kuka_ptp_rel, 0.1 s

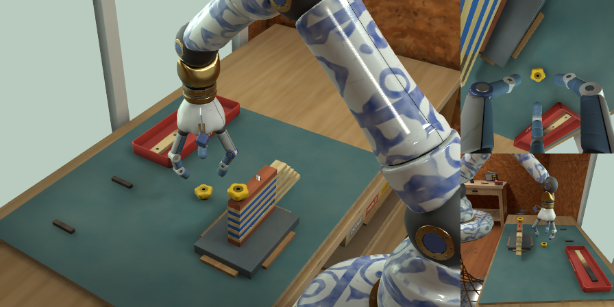R joints 5 38 -14 94 12 49 -32, 541 -129 944, -1 0 -100, 99 15 0, 61, tips 0 -38 147, 33 19 147, -33 19 147. Torso joints 577. Base. Camera -34 610 1638, 46 -67 -58, -83 -56 -1

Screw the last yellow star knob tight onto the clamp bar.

PTP_REL {A1 -0.47, A2 0.59, A3 -0.48, A4 0.10, A5 0.54, A6 -0.58, A7 2.15}
GRIP(60.4)
